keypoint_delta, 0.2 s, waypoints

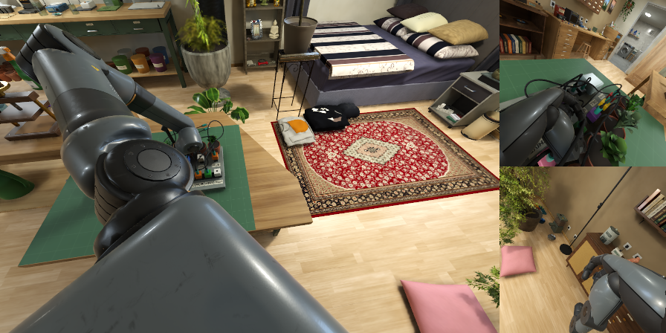R 479 327 -53, -1 100 0, 58 0 -82, 28, tips 17 16 108, 27 77 109, 6 44 75, -13 40 67. L -405 555 434, -70 53 48, 41 -25 88, 0, tips 11 -35 106, 24 -52 108, 6 -45 64, -14 -43 57. Base. Head 43 54. Camera 623, 0 81 58, 100 0 0

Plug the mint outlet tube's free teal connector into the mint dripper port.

R497498503498500504504499496t500500500i500500500m500500500r500500500 L498503503500500500500500500t511472484i498522479m500500501r500500500 B500500500
